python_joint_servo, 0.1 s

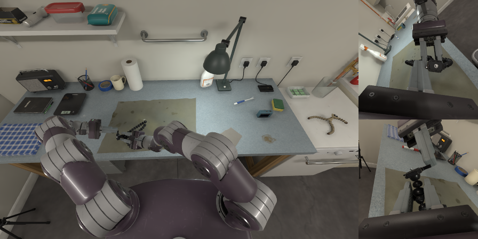R joints -45 58 49 52 154 55 -25, 433 301 108, 38 89 -26, 82 -19 55, 26. L joints 44 70 21 48 -132 -98 156, 446 337 157, 9 -94 -32, -60 21 -77, 0. Torso joints 898. Camera 16 2 844, 58 -2 -81, -3 -100 0
right.servo_j([-0.789, 1.005, 0.856, 0.908, 2.692, 0.965, -0.439])
right.gripper.move(0.026)
left.servo_j([0.773, 1.229, 0.371, 0.834, -2.305, -1.711, 2.721])
left.gripper.move(0.000)
torso.move(0.898)

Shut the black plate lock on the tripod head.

right.gripper.move(0.000)
left.servo_j([0.772, 1.188, 0.399, 0.875, -2.307, -1.692, 2.702])
